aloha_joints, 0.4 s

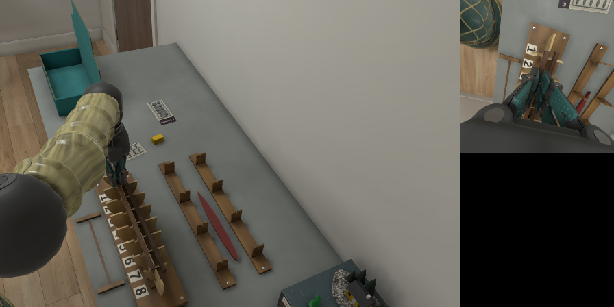R joints 124 50 49 120 102 68 -20, 636 -232 134, 1 0 -100, 98 -18 1, 7. Torso joints 585. Camera 374 -966 948, 47 55 -69, 80 -59 8
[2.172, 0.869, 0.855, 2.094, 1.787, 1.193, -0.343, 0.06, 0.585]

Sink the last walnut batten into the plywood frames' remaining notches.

[2.162, 0.868, 0.847, 2.111, 1.771, 1.178, -0.325, 0.00, 0.585]
